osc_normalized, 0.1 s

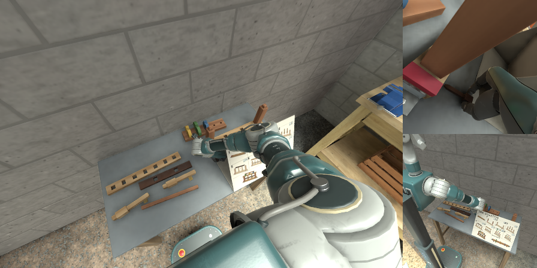R 430 -297 16, -16 0 -99, 0 -100 0, 3, tips 15 34 125, 16 59 125, 7 44 63, -10 42 56, -22 41 51. Base. Head -27 56. Camera 117 -37 866, 50 -25 -83, -45 -89 0

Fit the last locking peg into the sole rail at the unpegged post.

[0.000, 0.000, 0.000, 0.000, 0.000, 0.000, 0.94, -0.006, -0.007, 0.000, 0.000, 0.013, 0.000, 0.000, 0.000, 0.000, 0.000, 0.000, 0.000, 0.000, 0.000, 0.000, 0.000, 0.000, 0.000, 0.000, 0.000]
